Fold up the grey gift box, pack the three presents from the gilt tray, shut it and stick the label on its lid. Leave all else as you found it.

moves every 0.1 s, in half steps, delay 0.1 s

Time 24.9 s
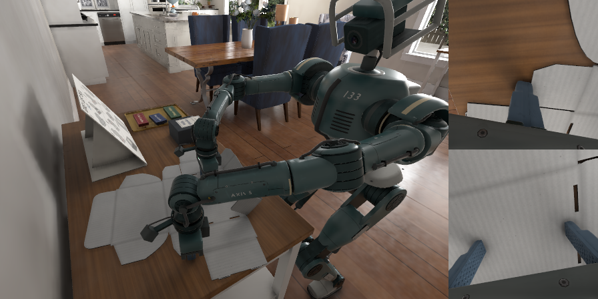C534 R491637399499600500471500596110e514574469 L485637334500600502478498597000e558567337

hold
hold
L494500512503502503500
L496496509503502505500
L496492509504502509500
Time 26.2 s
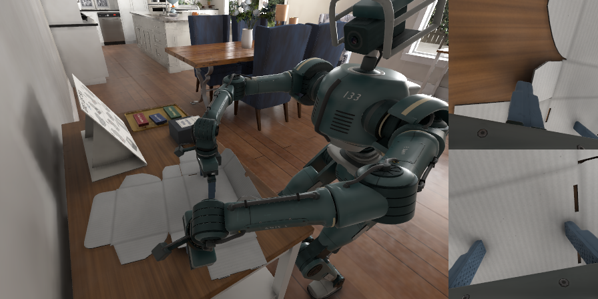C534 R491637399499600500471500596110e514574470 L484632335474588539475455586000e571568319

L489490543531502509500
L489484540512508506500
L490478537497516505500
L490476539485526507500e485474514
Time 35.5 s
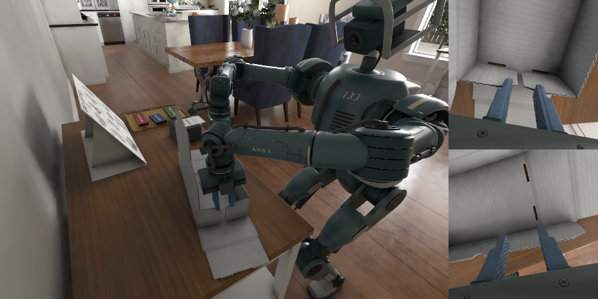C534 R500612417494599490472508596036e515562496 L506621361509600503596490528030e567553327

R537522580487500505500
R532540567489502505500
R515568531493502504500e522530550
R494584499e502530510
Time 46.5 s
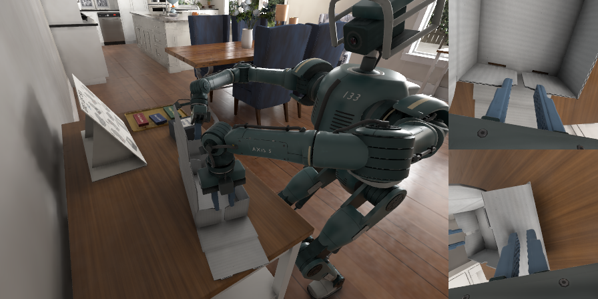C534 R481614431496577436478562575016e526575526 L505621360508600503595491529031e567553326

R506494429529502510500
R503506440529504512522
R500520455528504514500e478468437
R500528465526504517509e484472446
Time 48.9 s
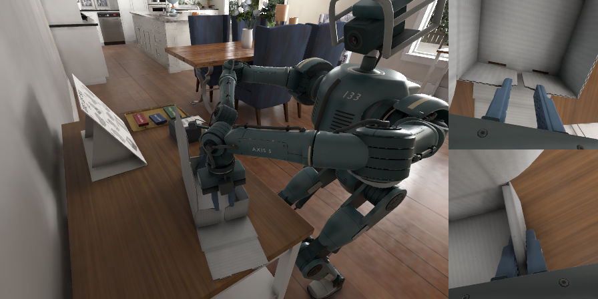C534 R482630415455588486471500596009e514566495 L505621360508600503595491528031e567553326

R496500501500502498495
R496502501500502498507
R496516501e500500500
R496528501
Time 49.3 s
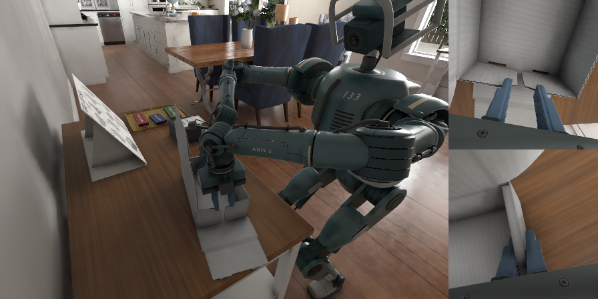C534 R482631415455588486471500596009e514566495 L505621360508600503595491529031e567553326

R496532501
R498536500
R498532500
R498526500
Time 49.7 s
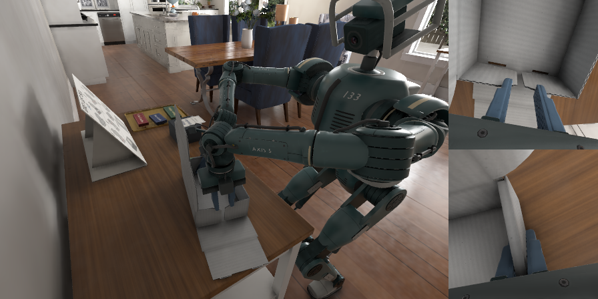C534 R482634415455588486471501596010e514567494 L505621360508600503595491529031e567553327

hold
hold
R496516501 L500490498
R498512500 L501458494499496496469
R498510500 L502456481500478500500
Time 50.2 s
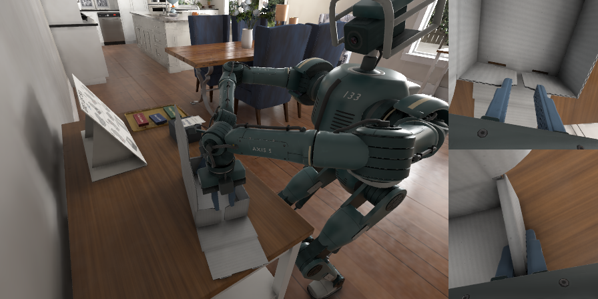C534 R482634415456589486471501596010e514567494 L506620360509600503595491529034e567552327

R496510501 L507480466498460502500e522482481
R492510508 L510504455498448500500e525488476
R488510517 L508508455498446500500e525494476
R485510524 L508508455498446500500e523498476
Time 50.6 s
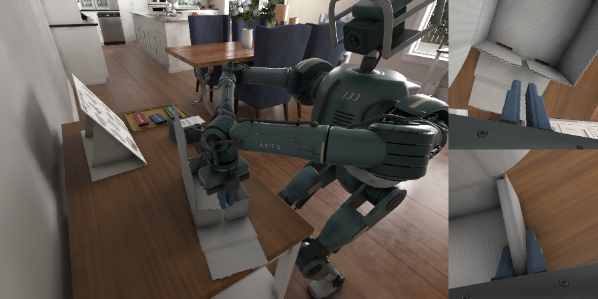C534 R481634415456589486471501596010e514567495 L507615354507600504586492551005e571549323

R485510524 L508508455498446500500e526498478
R485510524 L508506455498446502500e526498478
R487510524 L508508455498448502500e526498478
R493516514 L508506455498448500500e524498480
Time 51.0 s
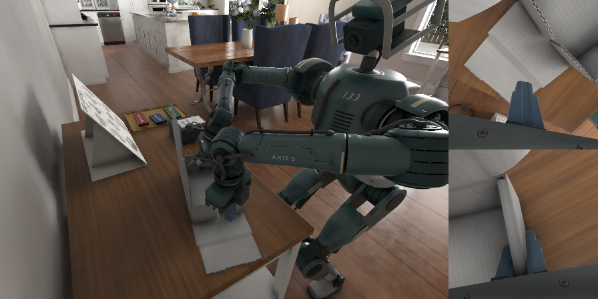C534 R479634419456589486472501596010e515567498 L509616345505600505559493580000e576549318

R498522502 L511506457498446500500e523498483
L509508457498446500500e523502483
L507510457498448500500e521500485
R500522500 L507512459498448500500e520498487
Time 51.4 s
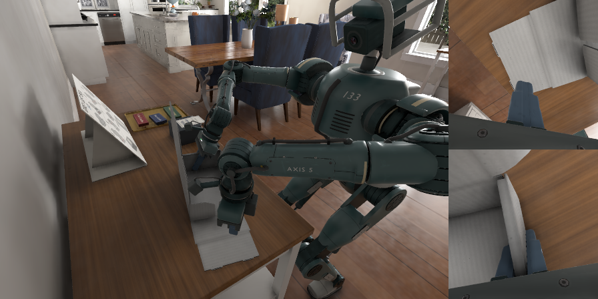C534 R478635421456589487472500596010e515567499 L511617336502600505525495597000e581548315

L506514462498448502500e518500488
L506522464498452500500e516504488
L507534466498460500500
L502562475500476500500
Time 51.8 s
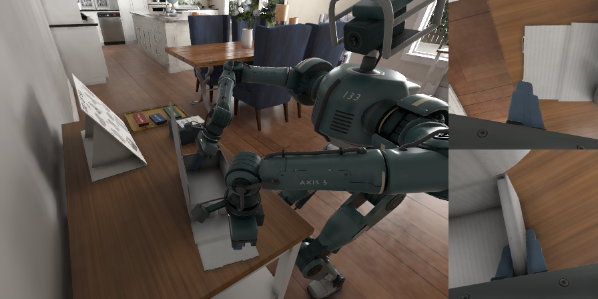C534 R478635421456589487472500596010e515567499 L513620327500600503488497599000e585548312

L501584485
L499572494
L500544498e497532495
L498528500
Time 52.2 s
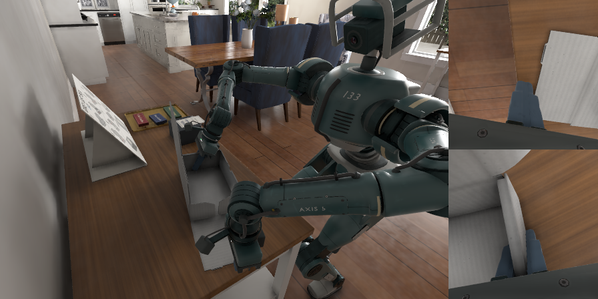C534 R478635421456589487472500596010e515567499 L514634324499600503478497597000e584555310

L500528498
L496518499
hold
hold
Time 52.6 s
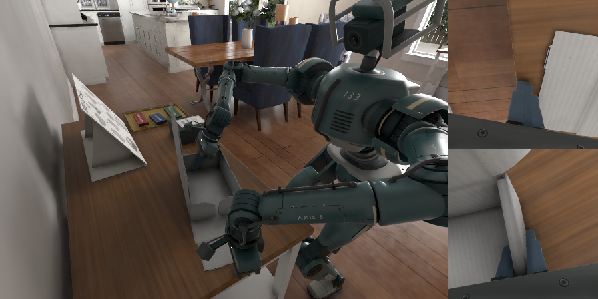C534 R478635421456589487472500596010e515567499 L514637324499600503478497597000e584558310

L494508510
L492506520
L488506527
L490506527
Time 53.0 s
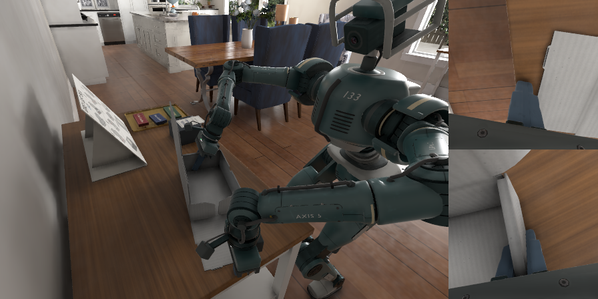C534 R478635421456589487472500596010e515567499 L513637325499600502478497597000e583558310

L494506518
hold
hold
L496502511502500502500
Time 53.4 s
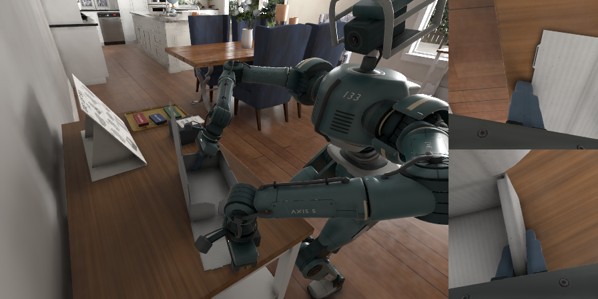C534 R478635421456589487472500596010e515567499 L513637327499600502478498597000e582558311

L496498509501500506500
L496492509503502514500
L496486511507502521500
L495482513513498528500
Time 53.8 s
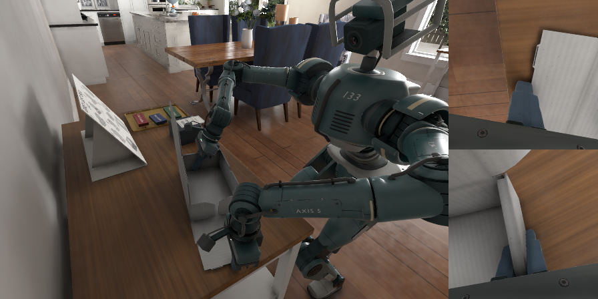C534 R478635421456589487472500596010e515567499 L513637327493600502478497597000e584558310

L495480515519496529500
L494478518525494521500e544504478
L494476520530496514500
L493476522533496509500
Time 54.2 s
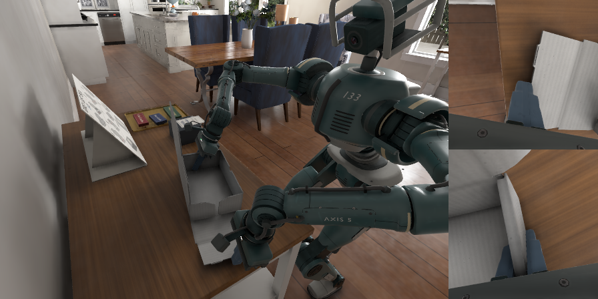C534 R478635421456589487472500596010e515567499 L512632328477596514475481595000e594558304

L492476527535494508500
L491474531537496510500
L490472537538500512500
L486472546537502510500
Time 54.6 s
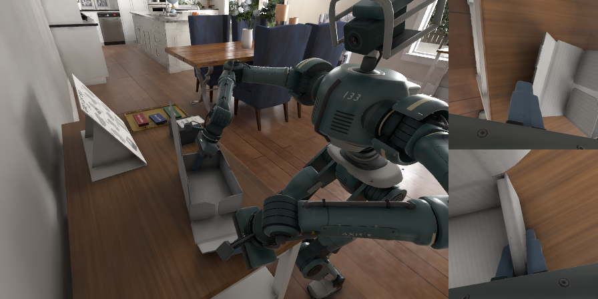C534 R478635421456589487472500596010e515567499 L511626332469589535474457586000e600561302

L483466551535500510500
L478466558529498512500e500504500
L474466565521496512512
L469464569503498505500
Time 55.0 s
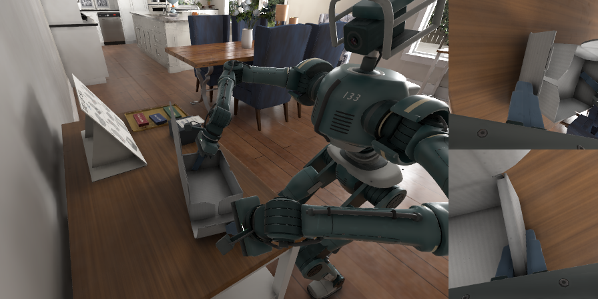C534 R478635421456589487472500596010e515567499 L508620343462576553477437574000e601564301

L466464567487498499524
L465468572478500495500
L465478572474500494522
L467494563472498492500e433444550
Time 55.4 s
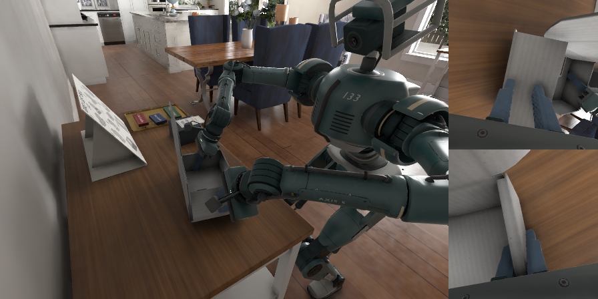C534 R478635421456589487472500596010e515568499 L502612357463581546477444579030e593558305

L471508552470496495522
L476520538471496498500
L480528531469496501510
L485536522469496501500
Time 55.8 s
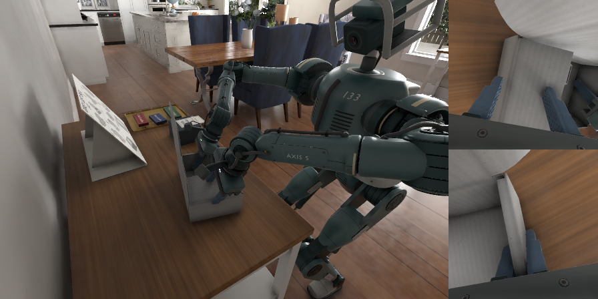C534 R478635421456589487472500596010e515567499 L497614367464589527473463589060e581548315

L488542517468496503500
R500522498 L490546510468496503500
L493548504468496505492
L495548495470498505500e470506531
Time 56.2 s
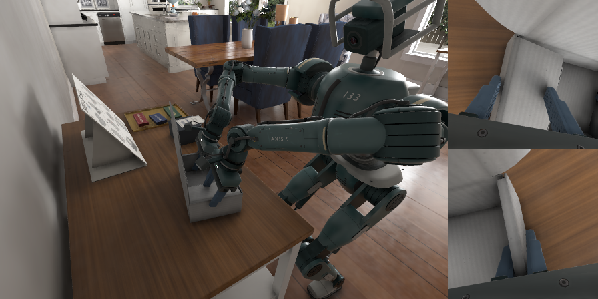C534 R478635421456589487472500596010e515567499 L495622371462592505471483594060e572543325

L496546493475500506482e475522518
L498548490481500506500e481526508
L502544491487500507478e489528498
R500522498498498502500 L506536490495500503500e499530486
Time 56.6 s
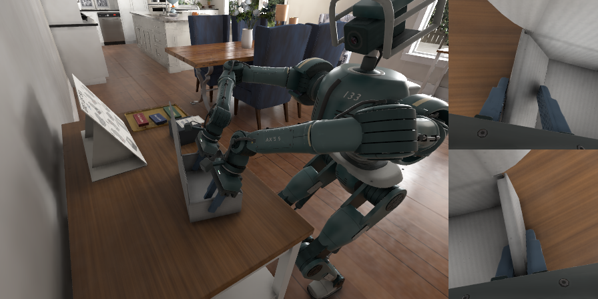C534 R478635421456589487472500596010e515567499 L494629368457589487471500596038e568545330

L508528492500500502490e506526480
L506516492500500502490
L508512488500500498490
L507508486499500496490
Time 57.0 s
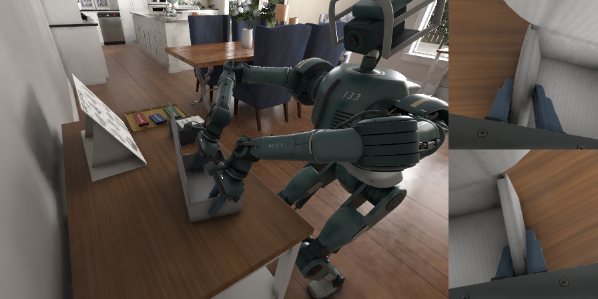C534 R478635421456589487472500596010e515567499 L495631367453587487472499596027e568548327

L507504486499498494490
L506500488497498495490
L502496489495498497490
L500496492495500497490
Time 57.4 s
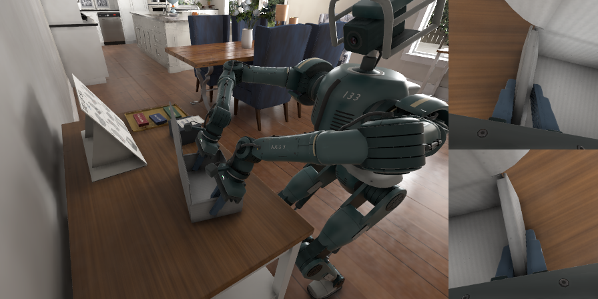C534 R478635421456589486471501596010e515567499 L496631366454588488471498596021e569548326

L500500492497500497490
L499502494498500498491
L499504496498498498492
L499502496498500498493
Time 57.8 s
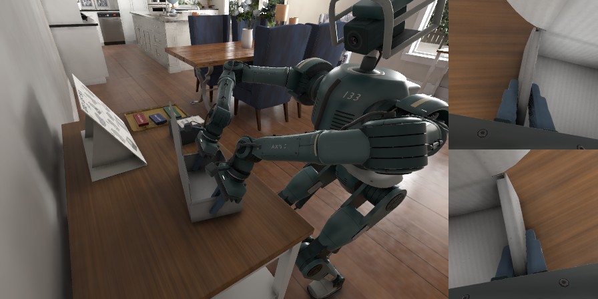C534 R478635421456589486471501596010e515567499 L496630365454588487471499596014e570548325

L500502498498500498493
L498502498498500498494
L498500500500500498495
L498496500500500500495
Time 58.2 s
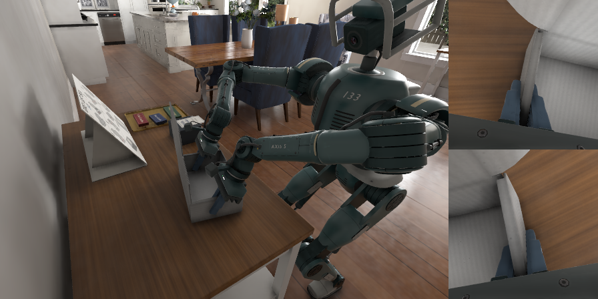C534 R478635421456589486471501596010e515567499 L496630364455588486471500596009e570548326

L498494498
L498494498
hold
hold
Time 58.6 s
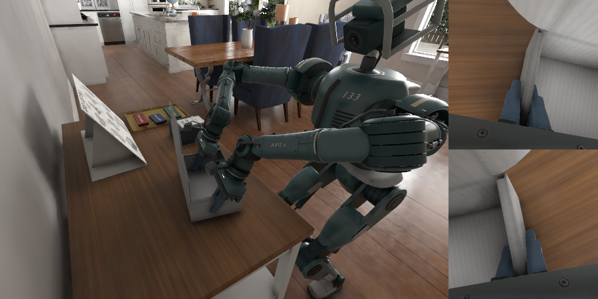C534 R478635421456589486471501596010e515567499 L496629365455588485471501596009e570547326

hold
L500520498502500500507
L500538498
L500540498
L500536498
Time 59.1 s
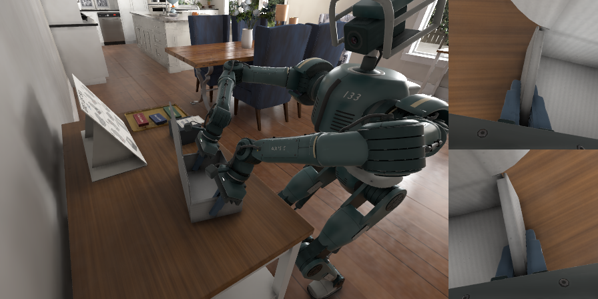C534 R478635421456589486471501596010e515567499 L496632364454588486471500596010e569549325

L500534498
L500528498
L500526498
hold
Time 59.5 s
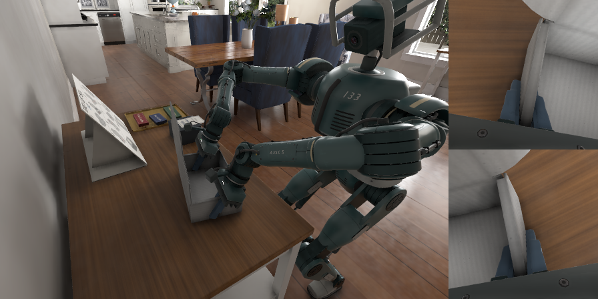C534 R478635421456589486471501596010e515567499 L496635364455588487471500596010e569551326

hold
R498512502 L500510498
R498504502500500502517 L500502498500500500516e500492502
R498502502 L500500498
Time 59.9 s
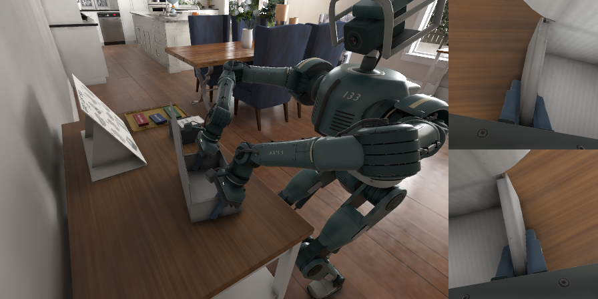C534 R478635421457589486471501596010e515567499 L496635364456589487471500596010e569551326

hold
hold
R502498500500500500500 L500496500
R511464504504500489500 L509462502503500487500
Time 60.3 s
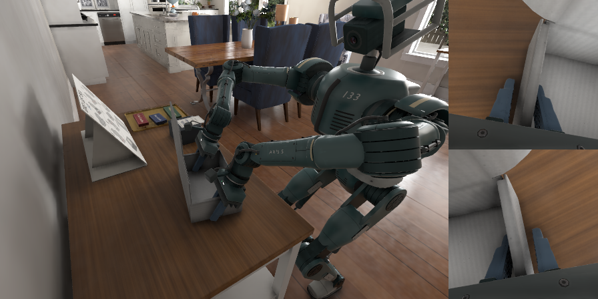C534 R478634421456589487471500596027e515567499 L496634364456589486471500596026e569550326

R520424506507500476500 L520420506508498473500
R524396507509500467500e505444495 L527394508511500467500
R529400512508500465540 L536400504510500465515
R539422536508500472540 L556426485508502473500e536468479
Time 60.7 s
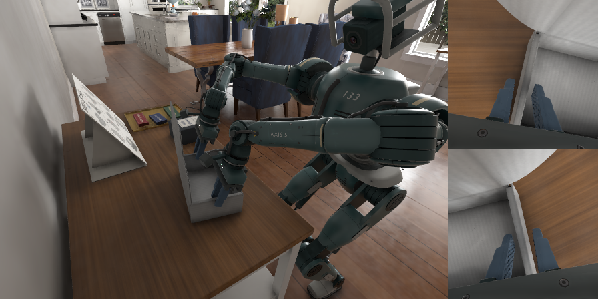C534 R482619422472596492472500596027e515560499 L501618365472596491471500596026e572544325

R548448567507500478540 L580456465505500485500e560474456
R551468587506500482540 L594478452504500489500e575486442
R552478593504500483533 L597486447502500491500e583496442
R552482595505500485500 L596488445502500491500e588502443
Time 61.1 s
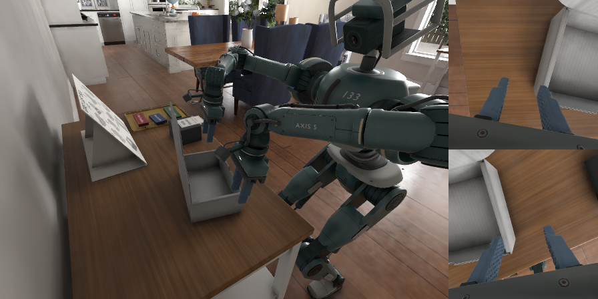C534 R491608436487599496472500596060e519555508 L517609358483598495471500596041e583539318

R555482596505500485500 L598488445502500491500e592508446
R554482594505500485500 L598488445502500491500
R549484589505500485500 L599488447500500492500
R531490556 L599488447500500492500
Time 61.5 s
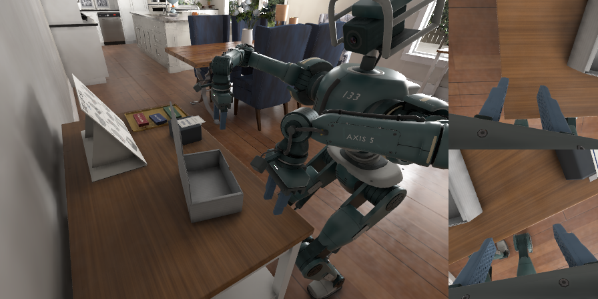C534 R502605456497600499472500596080e527555525 L537606347488599497471500596041e602541306

R513498522 L598488445502500491500
L596488443502500491500
R498500500 L596488445502500491500
L599488447500500492500
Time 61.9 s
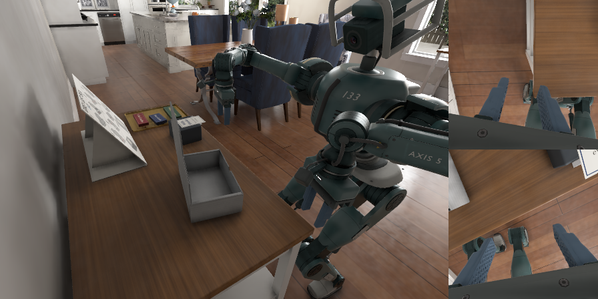C534 R505604460500600500472500596080e531556530 L557604335493600498472500596041e623549299

R500500500 L598488445500498492500
L598488445500498492500
L591488449502500491500
L560494466
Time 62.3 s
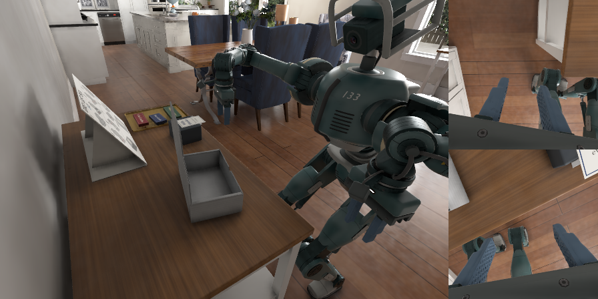C534 R505604461500600500472500596080e531556530 L577601325498600500471500596041e643565298

L524498486
hold
hold
hold
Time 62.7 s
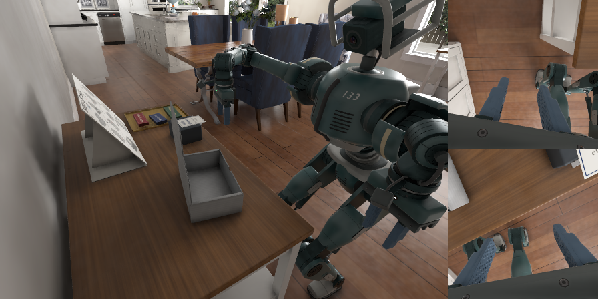C534 R505604461500600500472500596080e531556530 L582600322500600500472500596041e649572300

hold
R500500502
R502498502 L502498500
hold
hold
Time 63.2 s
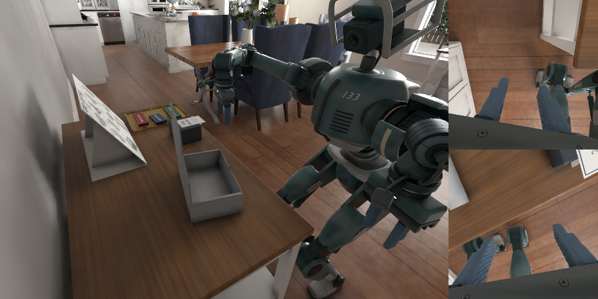C534 R505603461500600500472500596080e531556531 L582600322500600500471500596041e649572300

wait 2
B501496503
B502491508
B503486513
B503482516
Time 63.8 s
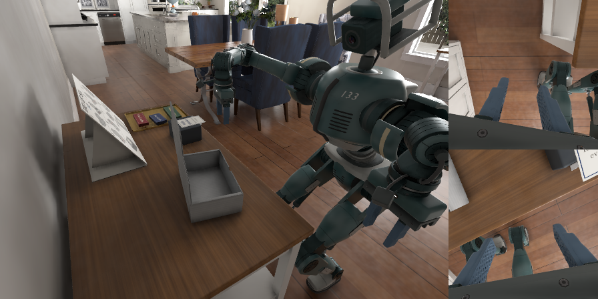C534 R504603461500600500471500596080e529556531 L583600323500600500470500595041e650572302

B504477520
B505473523
B505470527
B506468529
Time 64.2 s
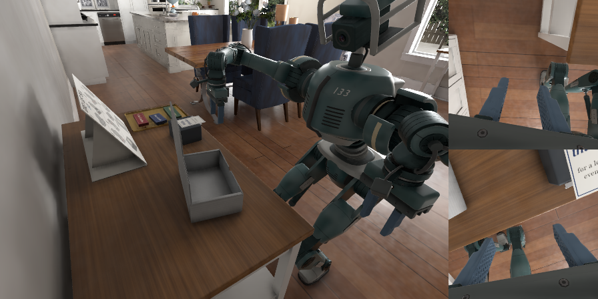C534 R497603463500600500465500594080e519556534 L585600330500600500464500593041e652572311

B507465531
B507463533
B507462534
B507461534
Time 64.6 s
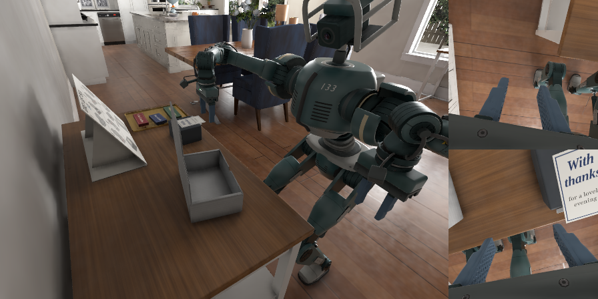C534 R488603464500600500456500590080e504556537 L587600340500600500456500590041e656572327

B508461534
B508462534
B507463533
B506465532
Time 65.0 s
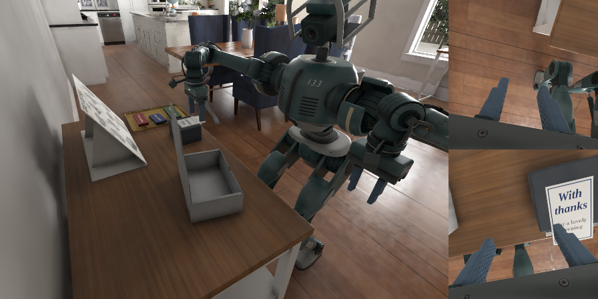C534 R477603465500600500448500585080e486556539 L588600351500600500447500585041e658572346

B506467530
B506470527
B505473524
B504476520
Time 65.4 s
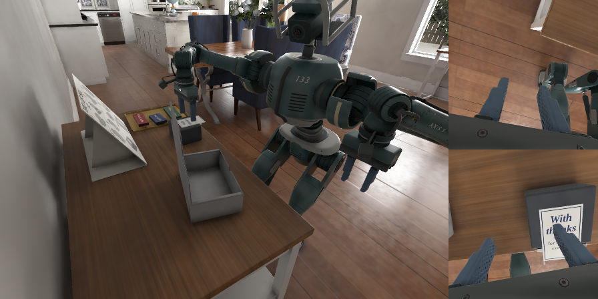C534 R468603465500600500441500581080e470556539 L588600361500600500440500580041e658572362

B503480517
B503485513
B502491509
B501495504
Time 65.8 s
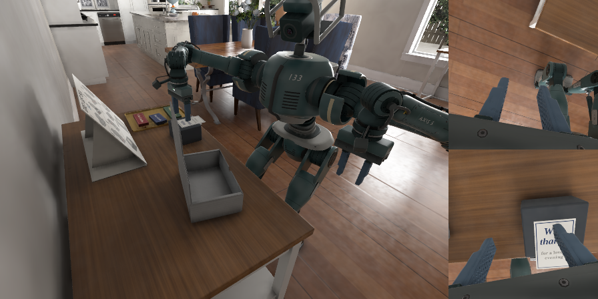C534 R463603465500600500437500578080e460556539 L588600366500600500437500577041e658572371

hold
hold
hold
hold
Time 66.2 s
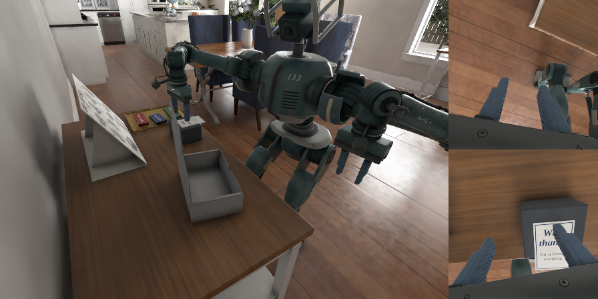C534 R463603465500600500437500577080e459556539 L588600367500600500436500577041e658572373

hold
R485504542500482500500
R468508585500462500500
R461508609500452500500
R461508609500452500500
